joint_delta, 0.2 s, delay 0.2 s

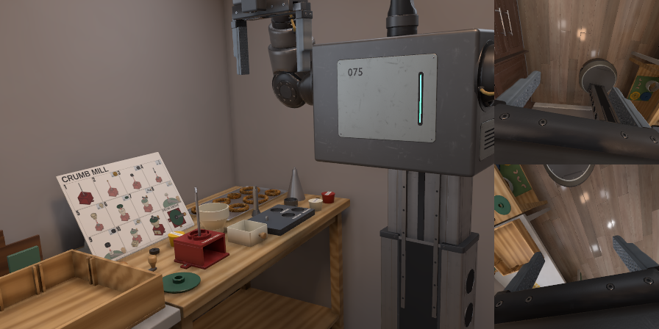R joints 159 -6 -138 93 -25 65 -162, 453 -21 545, 0 0 -100, 0 100 0, 110. L joints -21 147 29 91 -83 51 120, 459 431 546, 0 0 -100, 0 -100 0, 110. Torso joints 817. Base. Camera 1019 448 539, -71 -67 -20, -68 73 -6

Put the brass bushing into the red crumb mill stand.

R503503501505500498500500 L502500502504500500503500 B514499428
